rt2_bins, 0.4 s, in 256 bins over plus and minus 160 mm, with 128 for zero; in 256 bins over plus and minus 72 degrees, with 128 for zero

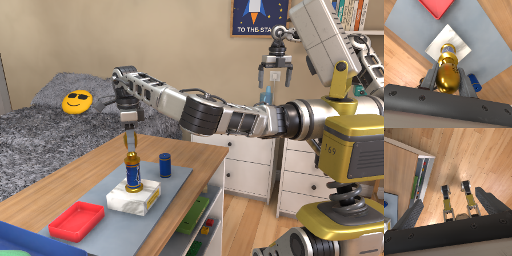R 402 29 326, 0 0 -100, 0 -100 0, 110. L 136 631 216, 0 0 -100, 100 2 0, 38. Base. Camera -721 622 568, 92 -20 -34, -21 -98 0

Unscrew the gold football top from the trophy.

0 128 128 128 128 128 128 0 128 128 128 128 128 209 189 128 128 128
